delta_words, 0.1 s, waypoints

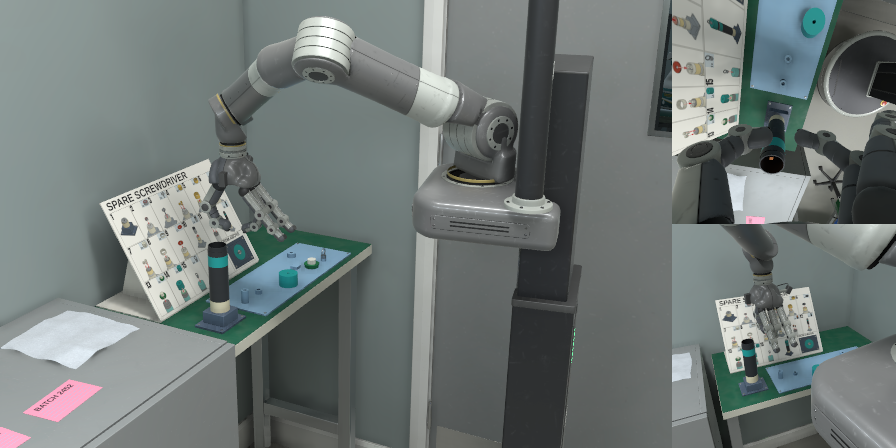R -225 700 1914, 1 100 0, 95 -1 -31, 26, tips 0 -26 158, 30 120 161, 0 23 160, -30 120 161. Base. Camera 899, 0 34 94, 100 0 0

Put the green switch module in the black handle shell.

R right 42 down 27 away 67 ccw 6 close 5t500502498i500503497m500494497r500504496 B501500500
